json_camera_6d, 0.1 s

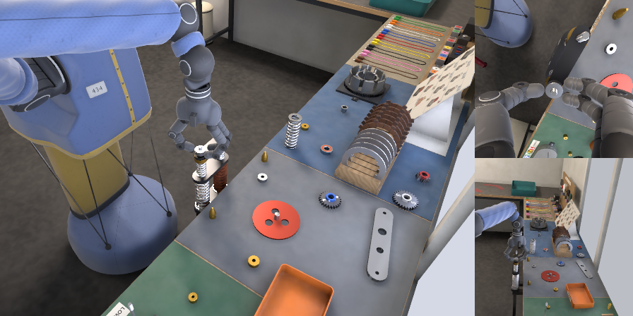R -100 -17 950, -4 73 68, 98 17 -12, 31, tips 0 -27 159, 15 26 160, -15 26 161. Base. Camera 782, 3 -73 -68
{"arm": {"position": [-0.100, -0.017, 0.950], "rotation": [0.209, -0.658, 0.723, 0.977, 0.174, -0.124], "gripper": 0.031, "thumb": [0.000, -0.027, 0.159], "index": [0.015, 0.026, 0.160], "middle": [-0.015, 0.026, 0.161]}, "base": [0.000, 0.000, 0.000]}

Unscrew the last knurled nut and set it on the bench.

{"arm": {"position": [-0.100, -0.016, 0.951], "rotation": [0.367, -0.622, 0.692, 0.929, 0.277, -0.244], "gripper": 0.031, "thumb": [0.000, -0.028, 0.159], "index": [0.015, 0.026, 0.160], "middle": [-0.015, 0.026, 0.161]}, "base": [0.000, 0.000, 0.000]}
